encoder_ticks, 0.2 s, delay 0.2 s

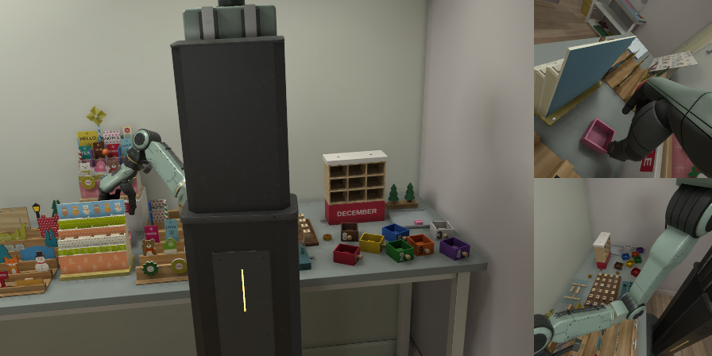R joints -45 17 105 30 -97 -51, 374 450 126, 8 3 -100, -27 96 0, 42, tips 19 14 149, 20 97 150, 8 53 89, -13 48 80. Torso joints 665. Base. Camera -1219 -98 781, 94 3 -33, 1 -100 -5
1532,2246,3246,2385,940,1463,42,19,14,149,20,97,150,8,53,89,-13,48,80,665,0,0,2048

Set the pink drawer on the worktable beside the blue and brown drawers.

1533,2216,3189,2384,1016,1417,42,19,15,149,19,97,150,8,53,89,-13,48,79,665,0,0,2048
